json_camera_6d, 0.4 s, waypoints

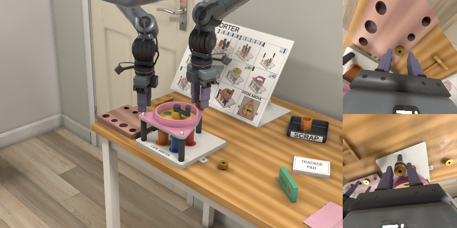R 93 -40 1567, -1 90 44, 57 37 -73, 38. L -94 -29 1686, -2 90 44, 27 -42 87, 42. Base. Camera 770, 2 -90 -44
{"right": {"position": [0.093, -0.040, 1.567], "rotation": [0.819, -0.244, 0.519, 0.573, 0.370, -0.731], "gripper": 0.038}, "left": {"position": [-0.094, -0.029, 1.686], "rotation": [-0.964, -0.133, 0.231, 0.266, -0.419, 0.868], "gripper": 0.042}, "base": [0.000, 0.000, 0.000]}

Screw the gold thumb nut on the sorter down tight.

{"right": {"position": [0.093, -0.040, 1.567], "rotation": [0.067, -0.443, 0.894, 0.998, 0.042, -0.053], "gripper": 0.038}, "left": {"position": [-0.094, -0.029, 1.686], "rotation": [-0.964, -0.132, 0.231, 0.266, -0.419, 0.868], "gripper": 0.042}, "base": [0.000, 0.000, 0.000]}
